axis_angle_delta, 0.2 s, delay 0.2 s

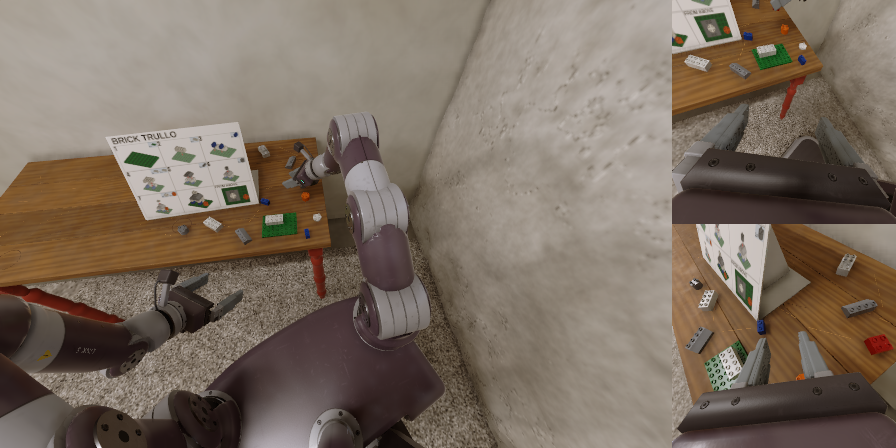R 636 -221 112, 61 48 -64, 62 -79 0, 41. L 324 100 187, 43 -61 -66, -82 -58 0, 94. Base. Camera 2 -37 779, 48 -28 -83, -51 -86 0

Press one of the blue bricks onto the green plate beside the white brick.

right position: -2.1 2.6 0.3
left position: 0.0 0.0 0.0
